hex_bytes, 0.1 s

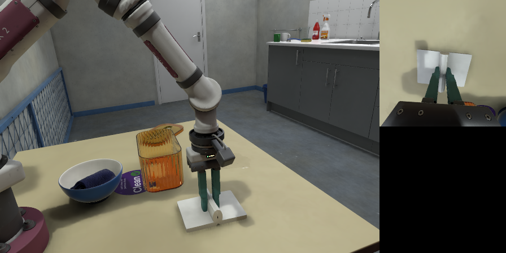R 21 364 480, 0 100 0, -97 0 -26, 15. Camera 1134, -2 35 94, 100 7 0

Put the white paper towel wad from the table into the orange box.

80980579A800800800E20
